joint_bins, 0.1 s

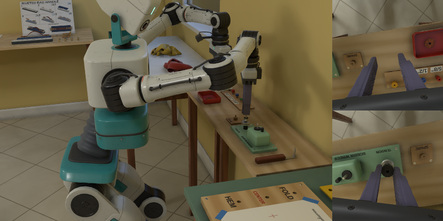R joints 103 17 -90 79 -78 96 -106, 496 -57 90, -1 0 -100, 18 98 0, 25. L joints 121 36 -105 101 115 -90 69, 435 156 122, 0 0 -100, -14 99 0, 46. Torso joints 218. Base. Camera 127 -1373 648, 5 92 -38, 100 -7 -3

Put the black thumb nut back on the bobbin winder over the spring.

128 128 128 128 128 128 128 0 128 128 128 128 128 128 128 91 128 128 128 128
